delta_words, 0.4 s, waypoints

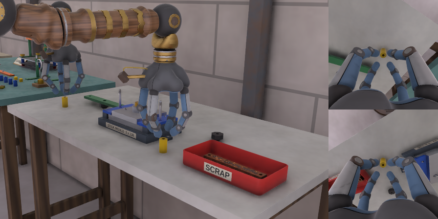R 5 323 976, 0 100 0, 44 0 90, 40, tips 0 -30 179, 30 0 179, 0 29 179, -30 0 179. L -373 322 1417, 0 100 0, -91 0 -41, 40, tips 0 30 179, 29 0 179, 0 -29 179, -29 0 179. Camera 392, 1 27 96, 100 -2 0

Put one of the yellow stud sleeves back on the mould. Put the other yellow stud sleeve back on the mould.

R right 1 down 18 near 1 open 1t500501501i500500500m500500500r500500500 L left 1 down 28 open 1i500500500m500500500r499500500
